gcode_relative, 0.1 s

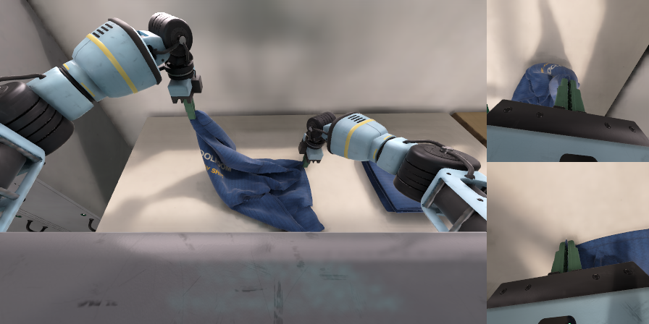R 565 -255 815, 0 0 -100, -100 0 0, 4. L 558 156 1072, -1 -1 -100, 100 0 -1, 4. Base. Head 0 52. Camera 92 0 1432, 62 0 -79, 0 -100 0

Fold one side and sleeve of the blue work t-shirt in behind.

T1 G91 G1 X0.1 Y-1.8 Z9.0 A0.0 B0.0 C0.0 S2.2
T2 G91 G1 X0.7 Y2.0 Z2.1 A0.0 B0.0 C0.0 S0.0
